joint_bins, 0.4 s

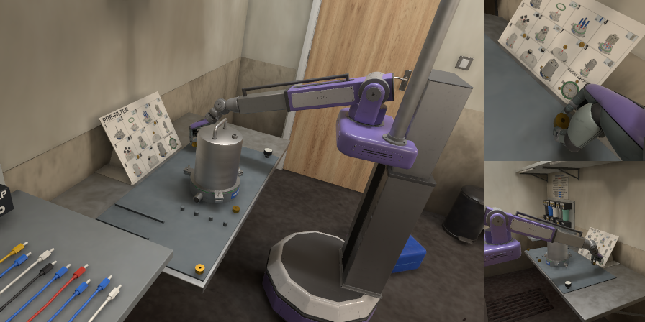R joints 10 69 213 32 -39 -34, 789 -39 758, -3 20 -98, 99 14 0, 6, tips 15 27 122, 15 65 123, 7 32 70, -8 29 65, -17 31 56. Torso joints 706. Base. Camera 324 1434 1555, 13 -86 -49, -97 -22 14

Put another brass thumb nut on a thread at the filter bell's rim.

107 140 137 146 71 58 0 128 128 128 128 128 128 128 128 128 128 128 128 128 128 128 128 128 128 128
